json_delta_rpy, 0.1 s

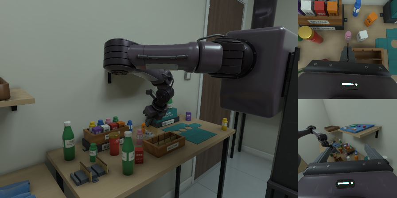R 415 -301 444, 48 87 -7, 87 -49 -9, 110. L 469 145 142, 54 -4 -84, -8 -100 0, 3. Base. Camera -181 748 458, 72 -66 -20, -67 -74 3

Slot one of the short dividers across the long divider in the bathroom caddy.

{"right": {"position": {"x": 0.1, "y": -0.5, "z": -0.2}}, "left": {"position": {"x": -4.7, "y": -8.7, "z": -12.0}, "rotation": {"roll": 0.3, "pitch": 0.0, "yaw": 1.1}, "grip": 0.00}}
